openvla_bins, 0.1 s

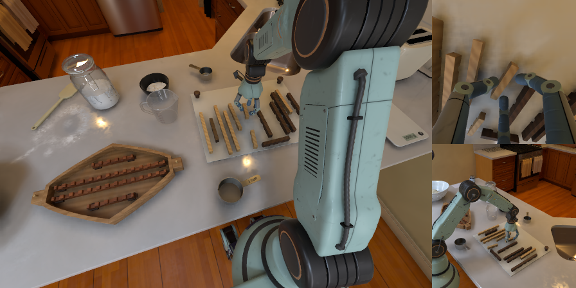R 134 -158 746, 1 52 85, 99 -10 5, 37, tips 0 -19 147, 26 15 146, -26 15 147. Base. Camera 596, 0 -52 -86

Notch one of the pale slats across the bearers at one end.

128 129 129 128 128 128 65 128 128 128 128 128 128 128 128 128 128 128 128
